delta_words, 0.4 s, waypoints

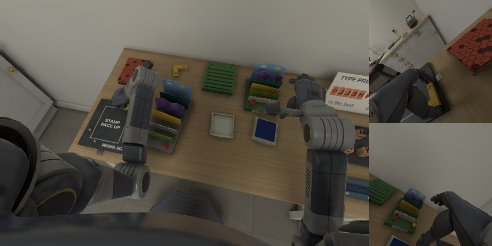R 329 463 334, 11 91 41, 32 -42 85, 96, tips 15 -12 123, 21 106 124, 4 106 125, -13 107 122, -28 104 102. L -234 629 414, -2 100 -1, 98 2 -22, 62, tips 16 -8 124, 23 -86 125, 6 -86 125, -10 -43 56, -22 -42 51. Base. Head 12 62. Camera 657, 0 88 47, 100 0 0

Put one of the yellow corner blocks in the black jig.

R right 0 L right 1 up 3 open 5t500502500i500497500m500497500r500501500l500500500 B500500500
